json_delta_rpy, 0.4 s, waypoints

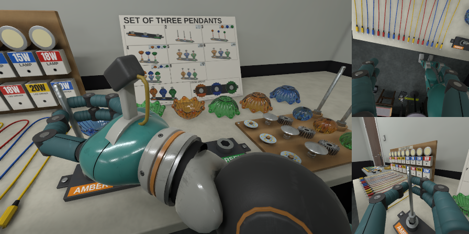R 398 54 138, 76 65 0, 65 -76 0, 3, tips 0 -11 145, 12 9 146, -12 9 146. L 335 372 292, 0 0 -100, 7 -100 0, 126, tips 0 75 145, 12 -74 147, -12 -74 147. Base. Head -18 32. Camera 193 -28 241, 80 -26 -53, -31 -95 0

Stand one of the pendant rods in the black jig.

{"right": {"position": {"x": 0.0, "y": 0.9, "z": -11.3}, "rotation": {"roll": 0.0, "pitch": 0.0, "yaw": -0.6}, "grip": 0.00, "thumb": {"thumb_x": 0.0, "thumb_y": 9.7, "thumb_z": -4.1}, "index": {"index_x": 0.0, "index_y": -7.9, "index_z": -3.1}, "middle": {"middle_x": 0.0, "middle_y": -7.6, "middle_z": -3.5}}, "left": {"position": {"x": -0.4, "y": 0.1, "z": 0.3}, "rotation": {"roll": 0.0, "pitch": -0.3, "yaw": -0.3}}, "base": {"forward": -0.4, "left": 0.1, "turn_left": 0.0}, "head": {"pan": 0.3, "tilt": -0.3}}
